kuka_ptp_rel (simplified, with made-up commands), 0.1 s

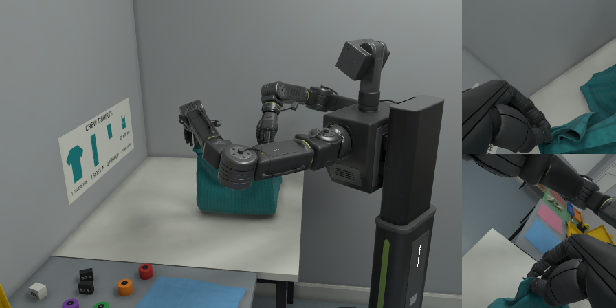R joints 94 1 -75 97 114 -65 -25, 297 191 274, -6 10 -99, -52 85 11, 0, tips 12 42 101, 19 49 106, 3 45 104, -11 41 102, -23 42 92. L joints 103 86 -86 107 111 -56 -19, 492 349 281, 20 -15 -97, -77 59 -25, 0, tips 12 -36 104, 17 -45 105, 4 -45 106, -11 -39 102, -23 -40 92. Torso joints 653. Base. Camera -674 1262 775, 69 -63 -34, -68 -73 -3

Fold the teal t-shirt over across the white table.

R: PTP_REL {A1 -0.61, A2 2.02, A3 1.41, A4 0.61, A5 0.89, A6 -0.18, A7 -0.90}
L: PTP_REL {A1 0.42, A2 -2.11, A3 0.52, A4 -0.49, A5 -1.30, A6 -0.17, A7 2.11}
